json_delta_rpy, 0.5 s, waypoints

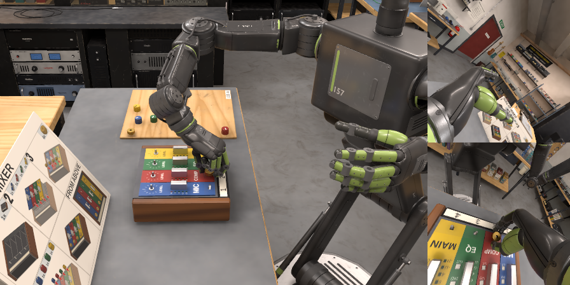R 433 -145 93, -1 -1 -100, -67 75 0, 21, tips 15 26 124, 24 61 126, 7 64 125, -10 41 66, -21 39 59. L 469 258 418, 63 -77 9, -76 -64 -13, 96, tips 15 12 123, 21 -106 124, 4 -106 125, -13 -107 122, -28 -104 102. Base. Camera 951 600 782, -48 -68 -55, -82 57 2

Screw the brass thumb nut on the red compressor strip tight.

{"right": {"position": {"x": 0.1, "y": -0.4, "z": 0.0}, "rotation": {"roll": -0.4, "pitch": 0.0, "yaw": -54.4}, "grip": 0.02, "thumb": {"thumb_x": 2.3, "thumb_y": 16.0, "thumb_z": -4.3}, "index": {"index_x": -0.9, "index_y": -5.2, "index_z": -2.3}, "middle": {"middle_x": -0.7, "middle_y": -8.5, "middle_z": -2.8}, "ring": {"ring_x": 0.1, "ring_y": -0.1, "ring_z": -5.6}, "little": {"little_x": 0.9, "little_y": 0.1, "little_z": -4.2}}, "left": {"position": {"x": -0.5, "y": -2.6, "z": 0.7}, "rotation": {"roll": 0.1, "pitch": 0.0, "yaw": 0.0}}, "base": {"forward": 0.0, "left": 0.1, "turn_left": 0.0}}
